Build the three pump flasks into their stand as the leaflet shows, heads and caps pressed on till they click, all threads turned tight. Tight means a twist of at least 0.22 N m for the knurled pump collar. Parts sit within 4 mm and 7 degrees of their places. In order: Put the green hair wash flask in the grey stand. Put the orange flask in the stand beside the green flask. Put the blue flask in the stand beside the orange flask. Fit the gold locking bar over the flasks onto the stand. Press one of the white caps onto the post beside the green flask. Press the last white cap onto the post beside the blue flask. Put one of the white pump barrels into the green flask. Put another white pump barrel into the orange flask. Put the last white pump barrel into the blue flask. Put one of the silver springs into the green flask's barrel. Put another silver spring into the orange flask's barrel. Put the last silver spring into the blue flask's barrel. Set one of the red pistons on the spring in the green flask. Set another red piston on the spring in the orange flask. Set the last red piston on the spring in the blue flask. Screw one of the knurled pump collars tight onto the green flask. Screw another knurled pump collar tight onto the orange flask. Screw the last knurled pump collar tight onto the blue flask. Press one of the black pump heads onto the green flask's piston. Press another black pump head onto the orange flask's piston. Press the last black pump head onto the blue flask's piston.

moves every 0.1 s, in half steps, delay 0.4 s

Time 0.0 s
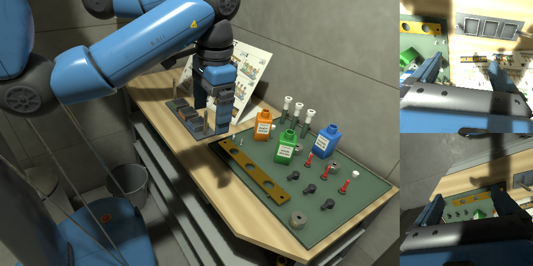C538 R506577361500600500457500591094e436544332 L511578443500600500457500590094e433531434

hold
B501497505
B504489517
B508480532
B513471545
B516464556
B518459564
B519457568
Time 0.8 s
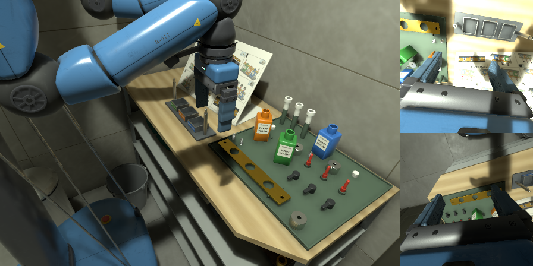C538 R509576364501600500453500588094e442544331 L510578446500600500453500588094e433531432

B519458567
B517463561
B514468552
B511475540
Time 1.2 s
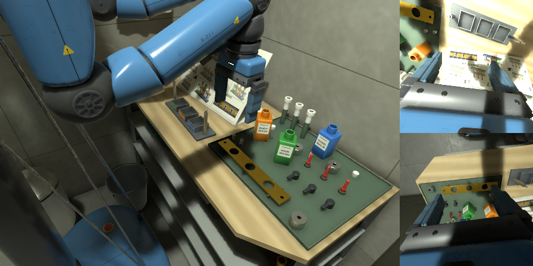C538 R525577374500600500437500578094e463544329 L510578455500600500437500577094e435531427

B507485525
B502494510
hold
hold
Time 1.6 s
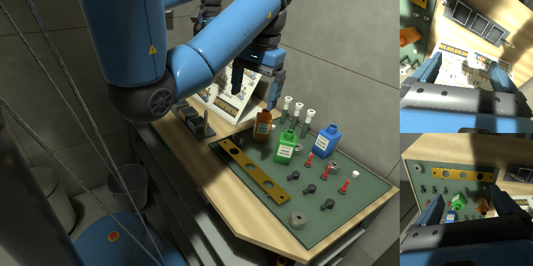C538 R535577386500600500425500566094e482544332 L507578463500600500425500566094e438531423

hold
hold
hold
R514512503496488502460 L479502504
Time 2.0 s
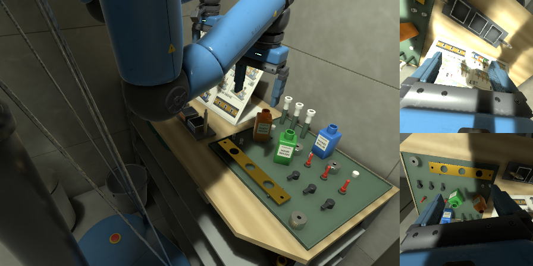C538 R535577387500600500424500565094e483544332 L506578464500600500424500565094e438531423

R526524508492474507460 L447502509500498500500
R539534513486460508460 L416502514500496500500
R550542517481446510500 L395504519500496500500
R561548518479440509460 L385506520500494500500
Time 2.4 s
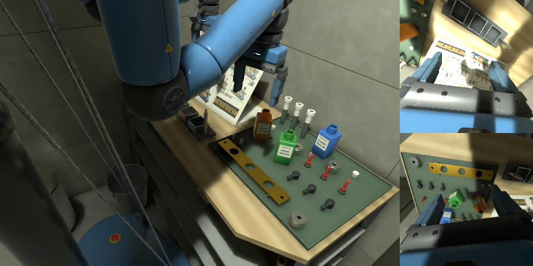C538 R537578387499600499422500562094e484544333 L504578464500600500424500565094e437532423

R568550518476438505500 L382506521
R571550517476438502500 L381506520499496502500
R570550519477438501500 L381504520501494503500
R568548518477440496500 L381504520501494503500
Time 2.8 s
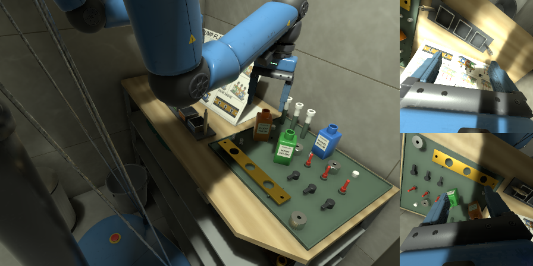C538 R547587391495599484404499528057e495541344 L482579468501600500422500562094e422539418

R564544518479444493500 L381506520500494500500
R551534515483454493500 L381506520500494500500
R535524511490468494500 L380504521
R518512505496484495500 L380504521501496503500
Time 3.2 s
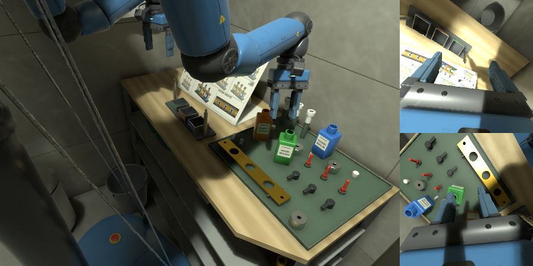C538 R563599395505594466402499482046e506536356 L456580472500600500419500559094e409542412

R505504503499494497500 L381506520501494503500
L381506520501494503500
L381504520501494503500
R500498500 L379508514
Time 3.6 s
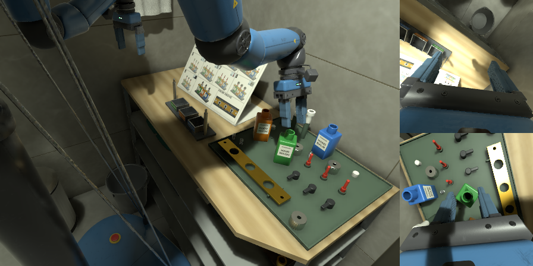C538 R571605397518590460409499458046e510533362 L430581477501600500417501556094e401544405

L379514507499496502500
L380520496499494502500
L383524484501494503500
L389532469501494503500
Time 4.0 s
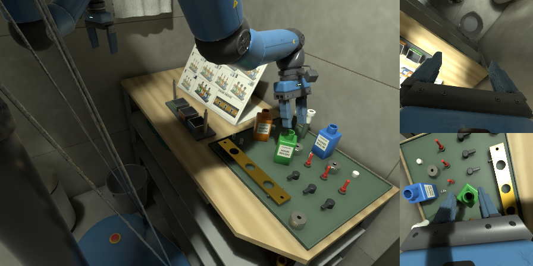C538 R571605397518590460410499457046e510533362 L403582480500600500415500553094e399544403

L397540455501494503500
L405548444501494503500
L417560439499494502500
L430578444499494502500
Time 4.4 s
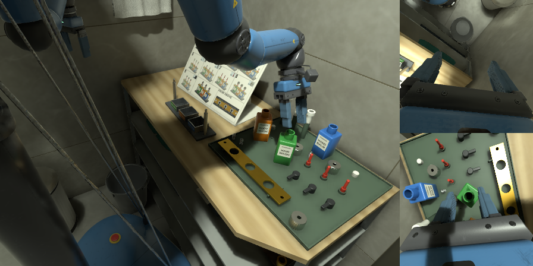C538 R571605397518590460410500457046e510533362 L378588477501600500413501549094e398544401

L443594454501494503500
L459606470501494503500
L476616482
L489616491499496502500
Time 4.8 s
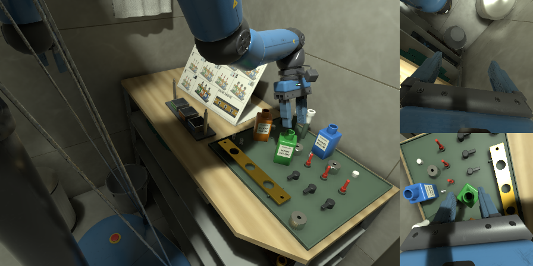C538 R571605397518590460410500457046e510533362 L360601464501600500411501545094e401544396

L497610498500494500500
L500588500502496501500
L500560500
L500530500
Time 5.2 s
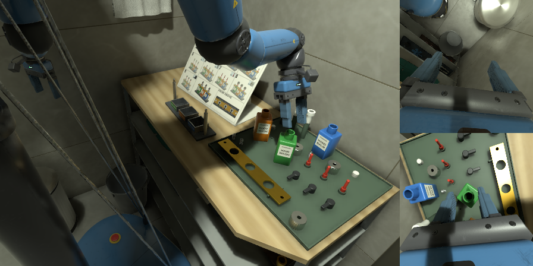C538 R571605397518590460410500457046e510533362 L354626459500600499409500542094e399544398

L500510500
L500500500500498500500
hold
hold
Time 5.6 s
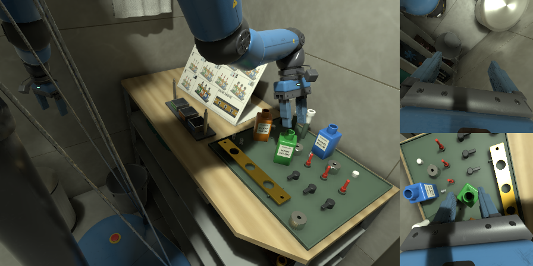C538 R571605397518590460410500457046e510533362 L353640459500600500408500540094e396544403

hold
hold
L499500502
hold
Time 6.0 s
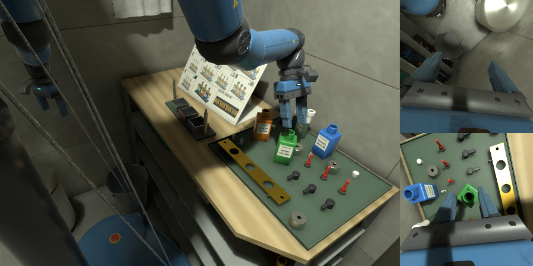C538 R571605397518590460410500457046e510533362 L354640459500600500408500539094e396544403

hold
hold
R498516499 L498500499
R497534501
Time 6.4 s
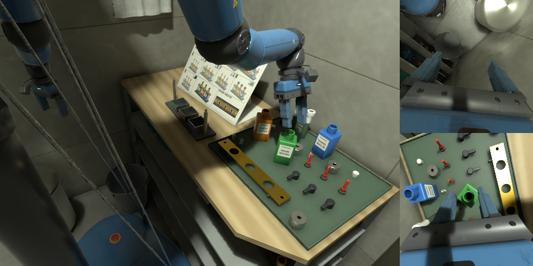C538 R571605397518590460410500457046e510533362 L353640459500600500408500539094e396544403

R497538501
R497536501
R500524500
R500510500
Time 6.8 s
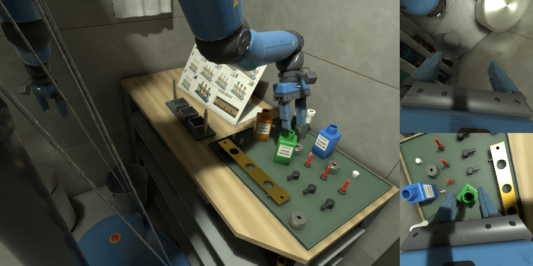C538 R571609397518590460410500457046e510532363 L353640459500600500408500539094e396544403

hold
hold
R500500500501500498470
hold
